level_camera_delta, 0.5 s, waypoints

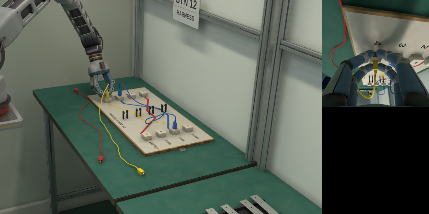R -222 770 1949, 29 88 -38, 81 -1 59, 4, tips 18 -10 146, 18 10 146, -18 12 147, -18 -12 147. Base. Camera 817, 1 39 92, 100 -4 0

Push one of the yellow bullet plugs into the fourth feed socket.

R500501500500500500501t500500500i500500500m500474488r500526488 B500500500
